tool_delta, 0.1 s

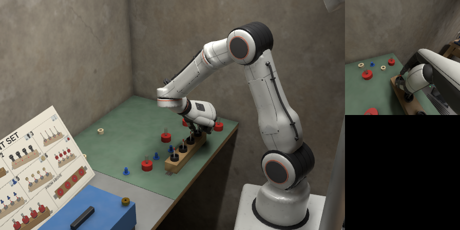R 101 877 1445, -4 90 43, 98 -5 20, 9, tips 21 45 176, 22 90 178, 9 60 101, -14 58 89, -31 57 80. Base. Camera 959, 0 49 87, 100 1 0

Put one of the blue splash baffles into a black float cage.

R507501485500500500496t500502500i500496500m500501502r500500503l501500502 B500500500
